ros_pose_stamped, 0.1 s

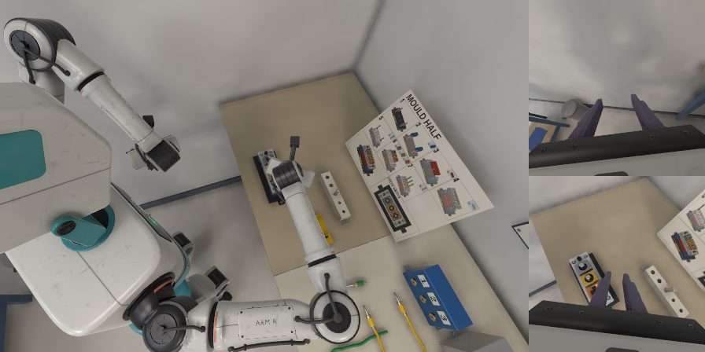R 562 -158 1010, 49 20 -85, 37 -93 -1, 28. L 274 227 1066, 1 73 -69, 96 -21 -20, 67. Base. Camera 205 -334 1780, 32 27 -91, 67 -75 1
right_pose: {position: {x: 0.5616, y: -0.1578, z: 1.0096}, orientation: {x: -0.944, y: -0.180, z: -0.271, w: 0.055}}
right_gripper: {position: 0.0277}
left_pose: {position: {x: 0.2742, y: 0.2271, z: 1.0660}, orientation: {x: -0.740, y: -0.544, z: -0.240, w: 0.314}}
left_gripper: {position: 0.0667}
base: {forward: 0.0000, left: 0.0000, turn_left: 0.000}

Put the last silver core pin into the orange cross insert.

right_pose: {position: {x: 0.5817, y: -0.2066, z: 1.0106}, orientation: {x: -0.953, y: -0.127, z: -0.274, w: 0.035}}
left_pose: {position: {x: 0.2741, y: 0.2272, z: 1.0660}, orientation: {x: -0.740, y: -0.544, z: -0.240, w: 0.314}}
base: {forward: 0.0001, left: 0.0000, turn_left: 0.000}
